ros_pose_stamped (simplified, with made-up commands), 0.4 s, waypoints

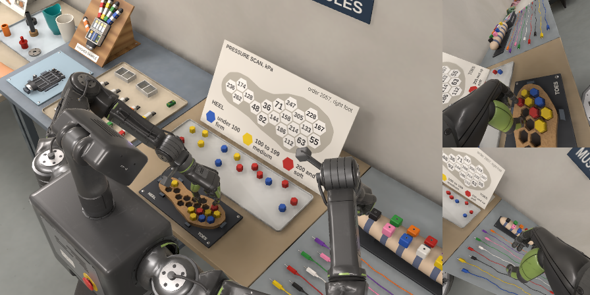R 423 -333 359, -18 3 -98, 98 -2 -18, 38, tips 15 21 124, 24 73 125, 6 73 125, -10 40 66, -21 39 59. L 412 113 46, 0 -1 -100, -52 86 -1, 18, tips 15 -23 125, 15 -68 125, 7 -43 74, -10 -40 66, -21 -39 59. Base. Camera -285 -708 1373, 48 51 -71, 70 -71 -4
right_pose: {position: {x: 0.4226, y: -0.3325, z: 0.3594}, orientation: {x: -0.712, y: -0.696, z: 0.055, w: 0.075}}
right_gripper: {position: 0.0377}
right_thumb: {thumb_x: 0.0150, thumb_y: 0.0207, thumb_z: 0.1241}
right_index: {index_x: 0.0237, index_y: 0.0733, index_z: 0.1252}
right_middle: {middle_x: 0.0063, middle_y: 0.0734, middle_z: 0.1254}
right_ring: {ring_x: -0.0096, ring_y: 0.0400, ring_z: 0.0656}
right_little: {little_x: -0.0212, little_y: 0.0388, little_z: 0.0593}
left_pose: {position: {x: 0.4122, y: 0.1131, z: 0.0460}, orientation: {x: 0.268, y: -0.963, z: 0.005, w: 0.001}}
left_gripper: {position: 0.0177}
left_thumb: {thumb_x: 0.0149, thumb_y: -0.0231, thumb_z: 0.1245}
left_index: {index_x: 0.0149, index_y: -0.0685, index_z: 0.1246}
left_middle: {middle_x: 0.0066, middle_y: -0.0431, middle_z: 0.0737}
left_ring: {ring_x: -0.0101, ring_y: -0.0405, ring_z: 0.0660}
left_little: {little_x: -0.0212, little_y: -0.0391, little_z: 0.0594}
base: {forward: 0.0000, left: 0.0000, turn_left: 0.000}

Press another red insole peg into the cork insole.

right_pose: {position: {x: 0.4241, y: -0.3326, z: 0.3598}, orientation: {x: -0.712, y: -0.696, z: 0.057, w: 0.075}}
right_gripper: {position: 0.0376}
right_thumb: {thumb_x: 0.0150, thumb_y: 0.0208, thumb_z: 0.1241}
right_index: {index_x: 0.0235, index_y: 0.0739, index_z: 0.1250}
right_middle: {middle_x: 0.0062, middle_y: 0.0735, middle_z: 0.1251}
right_ring: {ring_x: -0.0096, ring_y: 0.0403, ring_z: 0.0653}
right_little: {little_x: -0.0210, little_y: 0.0389, little_z: 0.0590}
left_pose: {position: {x: 0.4108, y: 0.1146, z: 0.0340}, orientation: {x: 0.268, y: -0.963, z: -0.002, w: 0.004}}
left_gripper: {position: 0.0192}
left_thumb: {thumb_x: 0.0148, thumb_y: -0.0241, thumb_z: 0.1246}
left_index: {index_x: 0.0153, index_y: -0.0735, index_z: 0.1263}
left_middle: {middle_x: 0.0065, middle_y: -0.0435, middle_z: 0.0735}
left_ring: {ring_x: -0.0102, ring_y: -0.0406, ring_z: 0.0662}
left_little: {little_x: -0.0208, little_y: -0.0391, little_z: 0.0593}
base: {forward: -0.0003, left: -0.0002, turn_left: 0.000}
